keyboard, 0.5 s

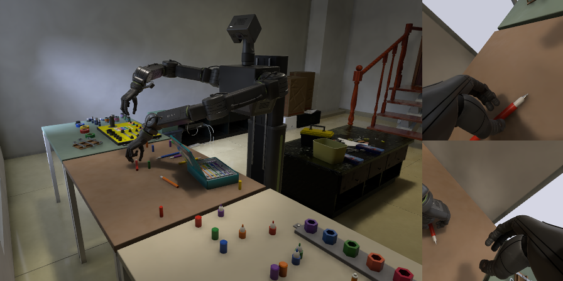R -395 300 1358, 0 100 -1, -69 -1 -72, 21, tips 13 22 104, 20 56 105, 5 56 105, -8 34 56, -17 33 50. L -348 490 1216, 1 100 -1, 96 -1 27, 21, tips 12 -23 104, 20 -56 106, 5 -56 105, -8 -34 56, -18 -33 50. Base. Camera 517, 0 31 95, 100 0 0

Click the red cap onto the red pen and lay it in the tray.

L> d1 f6 s1 x1
